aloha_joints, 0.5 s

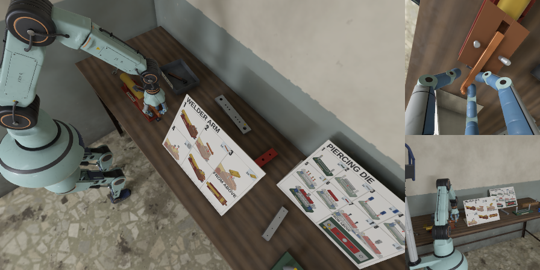R joints 20 22 107 5 43 -27, 427 -162 78, 0 1 -100, 100 5 0, 26, tips 0 -33 148, 13 7 147, -14 6 146. Torso joints 262. Base. Camera 212 -737 930, 32 36 -88, 81 -59 6
[0.355, 0.391, 1.869, 0.084, 0.747, -0.468, 0.18, 0.000, -0.033, 0.148, 0.013, 0.007, 0.147, -0.014, 0.006, 0.146, 0.262, 0.000, 0.000, 0.000]

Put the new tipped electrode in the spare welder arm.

[0.382, 0.422, 1.815, 0.085, 0.776, -0.494, 0.18, 0.000, -0.035, 0.148, 0.013, 0.008, 0.147, -0.013, 0.007, 0.147, 0.262, 0.000, 0.000, 0.000]
